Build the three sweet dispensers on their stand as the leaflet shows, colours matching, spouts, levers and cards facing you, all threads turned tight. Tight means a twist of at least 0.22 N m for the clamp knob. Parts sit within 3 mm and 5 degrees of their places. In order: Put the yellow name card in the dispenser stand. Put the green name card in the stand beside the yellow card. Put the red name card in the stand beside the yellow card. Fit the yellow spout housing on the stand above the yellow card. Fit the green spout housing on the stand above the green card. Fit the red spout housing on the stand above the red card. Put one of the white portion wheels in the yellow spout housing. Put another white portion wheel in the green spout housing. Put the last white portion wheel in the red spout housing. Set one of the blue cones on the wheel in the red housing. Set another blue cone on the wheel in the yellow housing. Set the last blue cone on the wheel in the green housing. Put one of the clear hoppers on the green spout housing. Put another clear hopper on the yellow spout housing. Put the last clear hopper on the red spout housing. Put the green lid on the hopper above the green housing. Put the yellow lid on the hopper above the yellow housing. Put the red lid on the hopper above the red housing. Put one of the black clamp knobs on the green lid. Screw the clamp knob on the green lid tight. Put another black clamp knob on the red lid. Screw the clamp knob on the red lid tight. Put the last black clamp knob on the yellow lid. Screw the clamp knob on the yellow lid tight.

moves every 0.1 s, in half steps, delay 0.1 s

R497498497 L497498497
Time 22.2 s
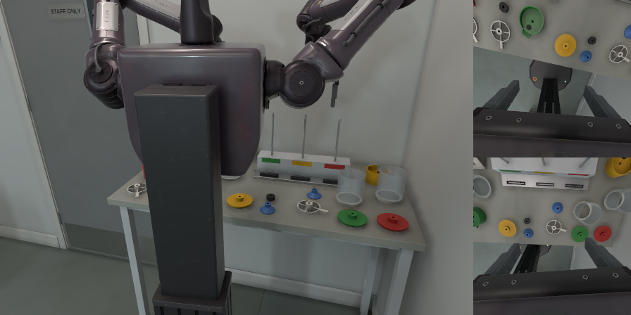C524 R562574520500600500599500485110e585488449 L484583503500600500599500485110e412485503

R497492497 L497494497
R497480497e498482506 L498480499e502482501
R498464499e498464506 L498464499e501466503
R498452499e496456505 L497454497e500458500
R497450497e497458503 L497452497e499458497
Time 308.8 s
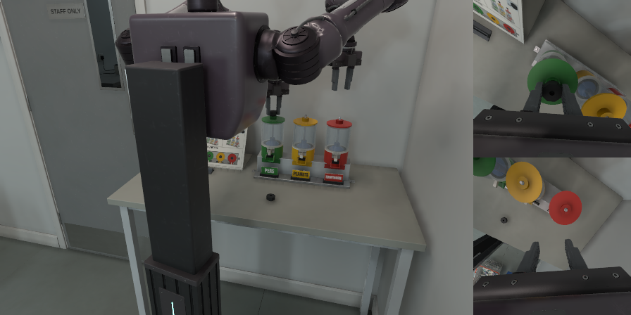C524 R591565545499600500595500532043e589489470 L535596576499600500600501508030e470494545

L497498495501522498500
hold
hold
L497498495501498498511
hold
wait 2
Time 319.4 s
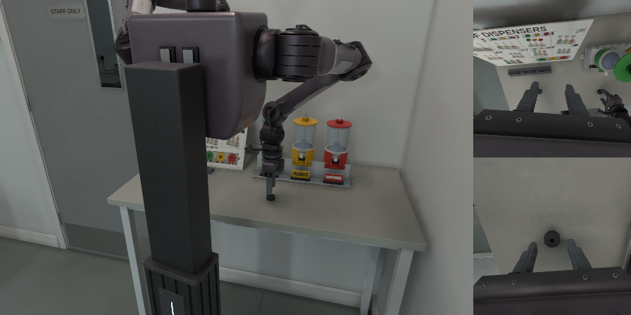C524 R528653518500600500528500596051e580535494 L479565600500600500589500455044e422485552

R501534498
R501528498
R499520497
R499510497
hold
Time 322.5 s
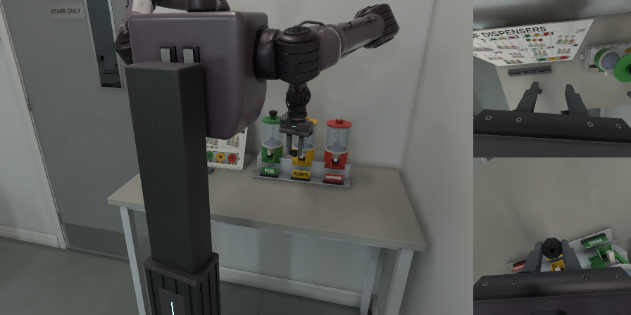C524 R552620532499600500412499547031e590511483 L479565600500600500589500455044e422485552

R552440528500416500500e503474486
R552442528500416500500e507490485
R554444529500418500500
R557446530501418498500e494482498
R559448532501416498500e492486504
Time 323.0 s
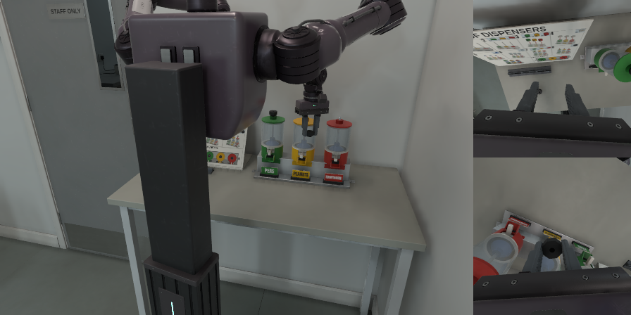C524 R567604540499600499405499470031e591502478 L479565600500600500589500455044e422485552

R559454531500416500500e484476509
R561458533500416500500e485486514 L499500497
R564460534500418500500
R566466535500422500500
R566470537501438498500
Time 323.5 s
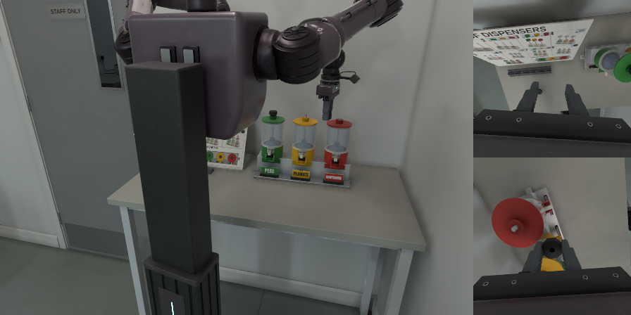C524 R585592550500600499454499411031e588498479 L479565600500600500589500455044e422485552

R563476534501458498500
R545492524500478500500
R525508513502492501500
R511510504
hold
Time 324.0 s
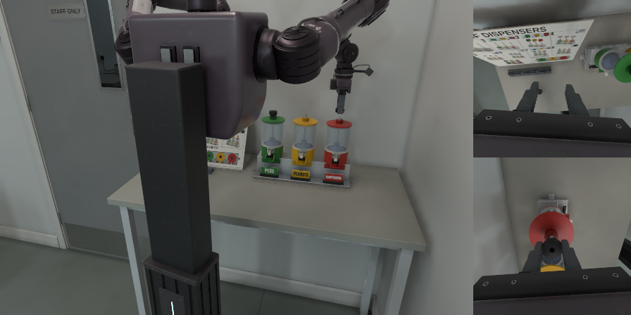C524 R597590558500600499481499402031e582497486 L479565601500600500589500455044e422485552

hold
hold
hold
hold
hold
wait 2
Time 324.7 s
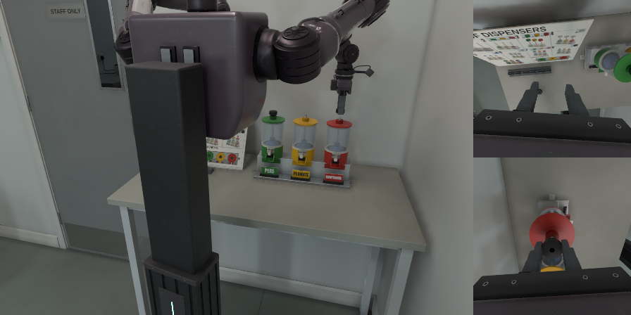C524 R598591558500600499480500402031e582498486 L479565600500600500589500455044e422485552

R497504495
R499508496
R499512496
R501514496
R499514496
R499514496
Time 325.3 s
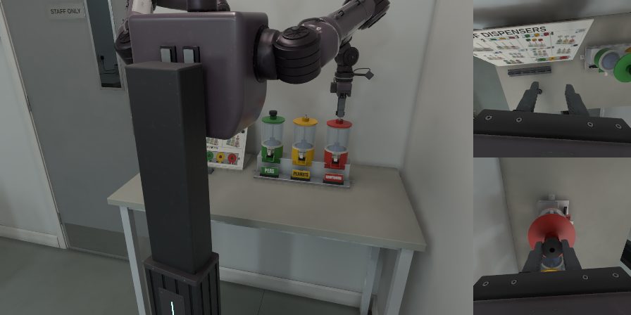C524 R598593558500600499480500402031e583499486 L479565600500600500589500455044e422485552

hold
R499504497
hold
hold
R499502497500548500500e506530506
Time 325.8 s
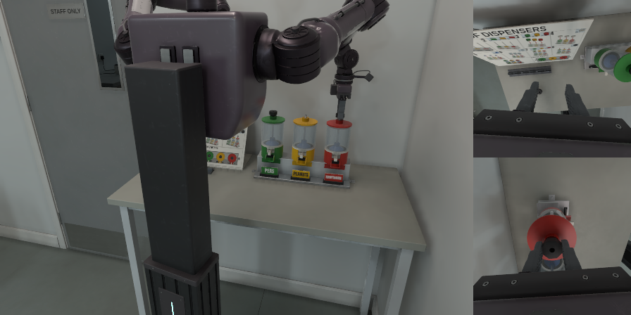C524 R598595558500600500480500402031e583500486 L479565600500600500589500455044e422485552

R499500497500598500500
R497500495500616500500
R497500495500618500500e502522507
R497500497500618500500
R497500497500618500500
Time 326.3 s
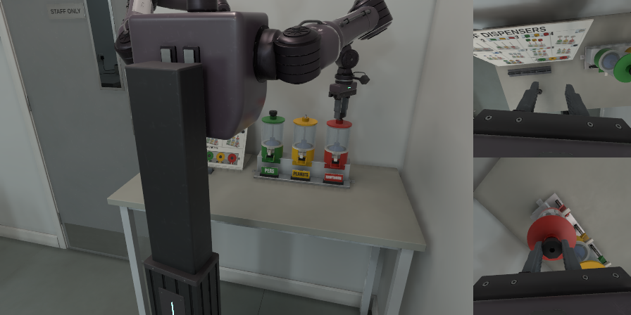C524 R598595558500600499415500447031e586506486 L479565600500600500589500455044e422485552

R497500497500618500500e494510511
R497500497500616500500
R497500497500616500500e495508509
R497500497500616500500e492502510
R497500497500616500500e492502510
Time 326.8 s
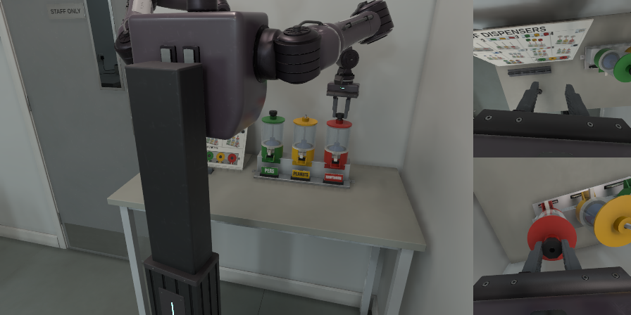C524 R597595558499600500416500554031e587508485 L479565600500600500589500455044e422485552

R497500497500616500500e492504512
R497500497500616500500e492504512
R497500497500616500500
R499500497500616500500e494510511
R499500497500618500500e492502510
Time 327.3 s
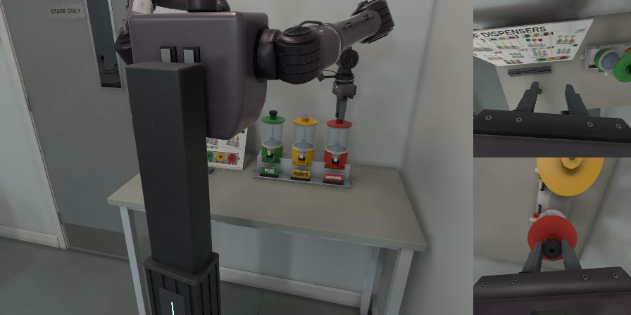C524 R597595558500600501511499599031e587509485 L479565600500600500589500455044e422485552

R499500497500618500500e492504510
R499500497500616500500e490500511
R499500497500616500500e490500509
R499500497500616500500e492506510
R499500497500616500500e492506510
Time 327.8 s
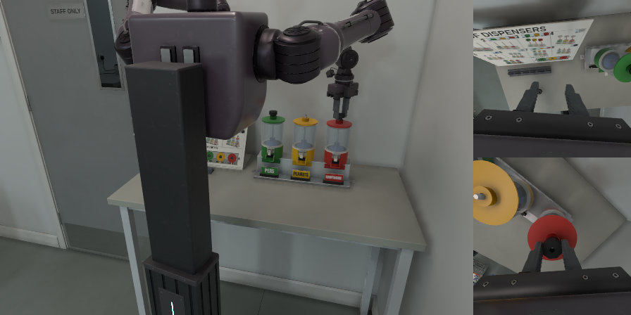C524 R598595558500600501594499533031e587508485 L479565600500600500589500455044e422485552

R499500497500616500500e492506510
R499500497500616500500e492506510
R499500497500618500500
R499500496500618500500
R499500496500608500500e497522509
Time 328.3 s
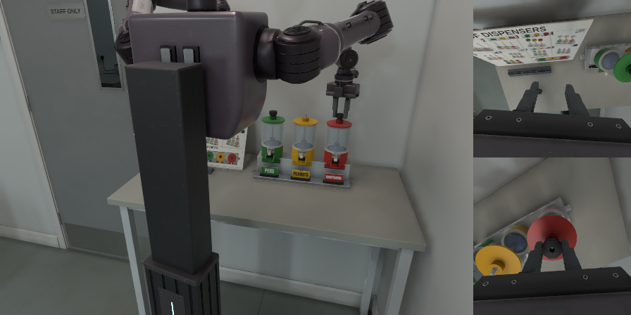C524 R598595558501600500571499429031e587509485 L479565600500600500589500455044e422485552

R499500496500566500500
R497500497500524500500
R497500497500504500500
hold
R497500497500498500511
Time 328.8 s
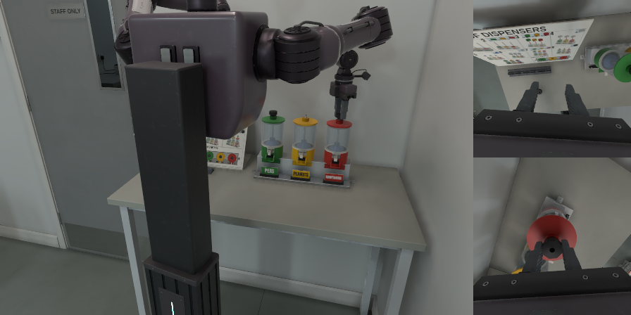C524 R598595558501600500525500403031e588512485 L479565600500600500589500455044e422485552

hold
hold
hold
hold
hold
R499498496500494500500
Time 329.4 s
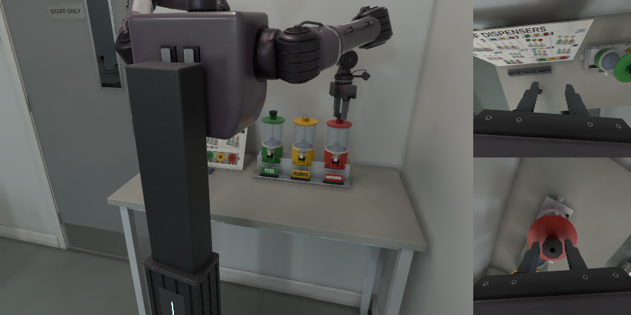C524 R598595558501600500526499403042e588512485 L479565600500600500589500455044e422485552

R499498496500454500500
R499498496500412500500e489486509
R499498497500394500500
R497498497500390500500
R497498497502390501500e489482507
